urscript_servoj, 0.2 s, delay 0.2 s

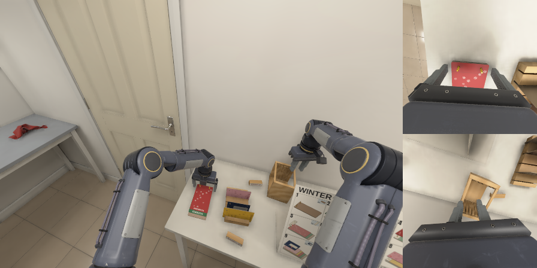R joints 16 38 -8 64 -14 71 -21, 540 -444 203, 0 0 -100, -4 100 0, 32. L joints -12 73 17 65 -43 58 -148, 562 -19 23, 0 0 -100, -25 -97 0, 104. Torso joints 567. Base. Camera 61 -2 774, 79 0 -61, 0 -100 0
servoj([0.2873, 0.6554, -0.1424, 1.1249, -0.2487, 1.2377, -0.3652]) # right
rq_move(181) # right
servoj([-0.2061, 1.2740, 0.2967, 1.1409, -0.7538, 1.0099, -2.5840]) # left
rq_move(13) # left
set_torso([0.567])
set_base([0.000, 0.000, 0.0000])

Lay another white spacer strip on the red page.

servoj([0.2968, 0.6778, -0.1438, 1.1453, -0.2484, 1.1932, -0.3632]) # right
servoj([-0.1699, 1.1142, 0.3426, 1.2179, -0.6988, 1.0609, -2.5863]) # left
rq_move(4) # left
set_base([0.000, 0.000, 0.0002])
